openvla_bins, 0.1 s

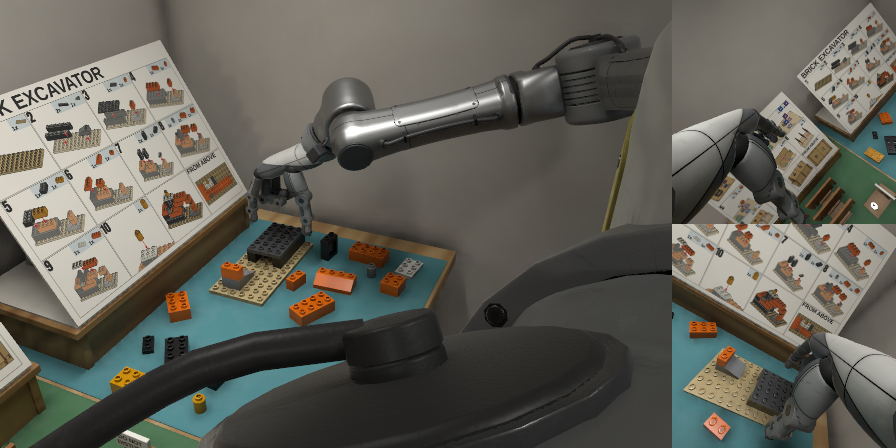R -96 -4 1019, -6 90 43, -89 -24 39, 58, tips 10 0 134, 16 101 136, 7 47 80, -11 43 71. L -340 -18 457, 1 87 50, 77 31 -55, 104, tips 9 10 133, 25 -112 135, 6 -113 135, -11 -113 131. Base. Camera 581, 0 -87 -50

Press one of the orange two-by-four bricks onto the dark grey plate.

134 135 115 130 136 131 111 129 130 128 128 125 128 128 128 128 128 128 128 128 128 128 128 128 128 255 128 128 128 128 128 128 128 128 128 128 128 128 128 128 128
